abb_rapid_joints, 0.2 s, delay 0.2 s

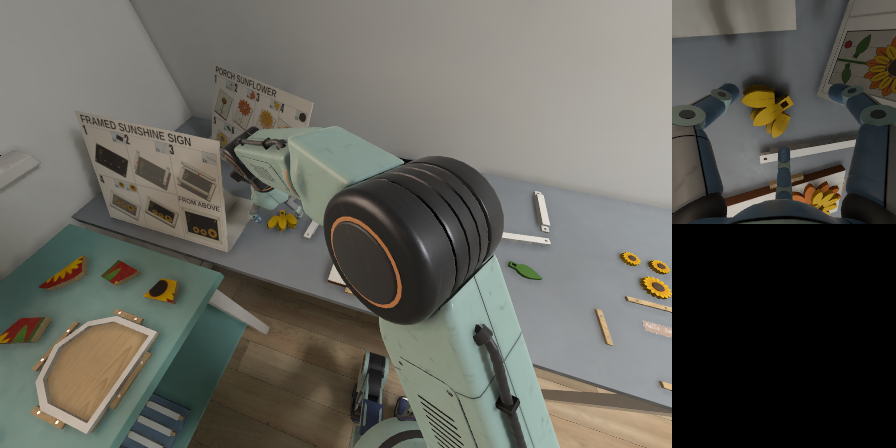R joints -56 36 74 -22 51 100, 389 522 61, 24 13 -96, 82 -56 13, 109, tips 0 -63 147, 54 31 147, -54 31 147. Torso joints 117. Base. Camera 58 233 574, 53 18 -83, 32 -95 0
MoveAbsJ [-56.0,36.5,73.7,-21.9,50.6,99.7], vmax, fine, tool0;
g_MoveTo 109.4;
Set_thumb [0.0,-63.1,147.1];
Set_index [54.3,31.1,146.7];
Set_middle [-53.9,31.3,147.0];
Set_torso [117.1];
Set_base [0.0,0.0,0.0];

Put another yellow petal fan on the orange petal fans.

MoveAbsJ [-55.2,38.0,73.6,-21.4,49.3,98.6], vmax, fine, tool0;
g_MoveTo 110.0;
Set_thumb [0.0,-63.6,147.3];
Set_index [54.4,31.0,146.7];
Set_middle [-54.2,31.4,147.0];
